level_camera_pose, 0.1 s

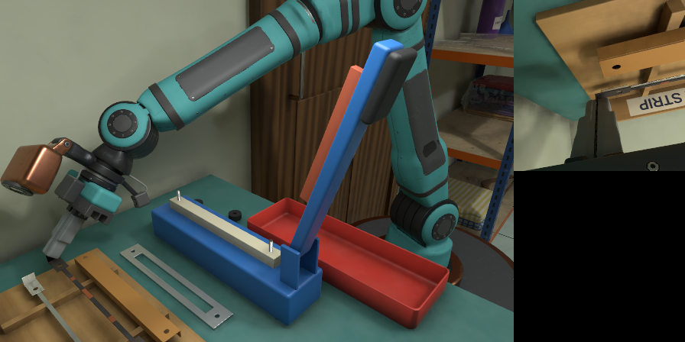R -324 385 515, -49 69 -53, 73 -1 -68, 0. Camera 442, 0 43 90, 100 0 0
R419596379451569447573499432000

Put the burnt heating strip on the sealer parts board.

R418600378451570447573500432000
